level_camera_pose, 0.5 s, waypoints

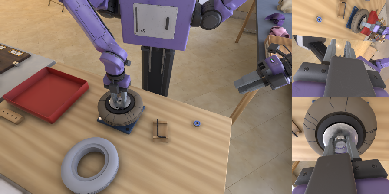R -103 524 474, 0 100 0, -98 0 21, 32. L 329 380 405, -70 71 9, -70 -71 9, 25. Base. Camera 637, 1 73 68, 100 -2 0
R474631369500600500402500521032 L582595351430571509430429509025 B500500500

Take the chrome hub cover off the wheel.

R478624370500600499402500522022
